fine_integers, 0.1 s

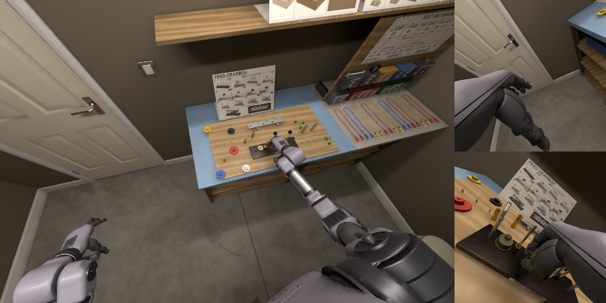R 483 -494 57, 24 -6 -97, 94 -25 24, 8, tips 18 38 125, 22 62 127, 5 60 126, -15 93 122, -34 75 109. L 440 388 206, 0 0 -100, -100 0 0, 96, tips 15 12 123, 26 -105 124, 5 -106 125, -16 -106 122, -40 -102 103. Base. Head -29 62. Camera 216 -32 871, 41 -23 -88, -49 -87 0
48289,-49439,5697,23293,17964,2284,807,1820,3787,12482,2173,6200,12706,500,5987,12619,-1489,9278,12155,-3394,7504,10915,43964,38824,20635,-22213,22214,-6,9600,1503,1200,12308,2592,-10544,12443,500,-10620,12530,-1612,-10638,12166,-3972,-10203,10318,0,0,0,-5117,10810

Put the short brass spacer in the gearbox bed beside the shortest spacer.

48210,-49382,5519,23371,17923,2374,945,1735,3766,12476,2173,6351,12707,500,6013,12582,-1488,9365,12147,-3394,7654,10915,43930,38856,20641,-22214,22214,1,9600,1500,1194,12310,2592,-10540,12445,500,-10616,12531,-1612,-10637,12167,-3972,-10201,10319,29,4,0,-5104,10789
